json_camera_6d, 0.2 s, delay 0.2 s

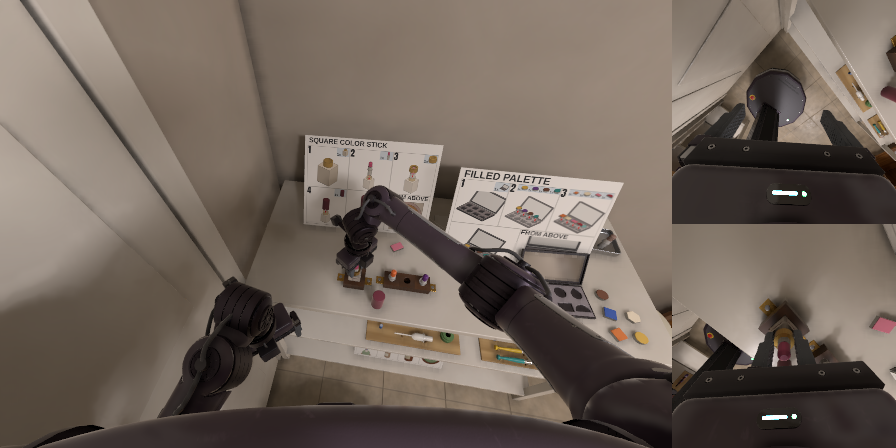R 55 130 825, 0 60 80, 72 -55 42, 27. L -134 252 585, 0 61 80, 84 -43 32, 110. Base. Camera 1632, 0 -60 -80
{"right": {"position": [0.055, 0.130, 0.825], "rotation": [-0.690, -0.576, 0.438, 0.723, -0.552, 0.415], "gripper": 0.027}, "left": {"position": [-0.134, 0.252, 0.585], "rotation": [-0.537, -0.669, 0.514, 0.843, -0.430, 0.323], "gripper": 0.110}, "base": [0.000, 0.000, 0.000]}

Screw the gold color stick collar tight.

{"right": {"position": [0.055, 0.130, 0.824], "rotation": [-0.685, -0.579, 0.442, 0.729, -0.547, 0.413], "gripper": 0.040}, "left": {"position": [-0.134, 0.252, 0.585], "rotation": [-0.537, -0.669, 0.514, 0.843, -0.430, 0.322], "gripper": 0.110}, "base": [0.000, 0.000, 0.000]}
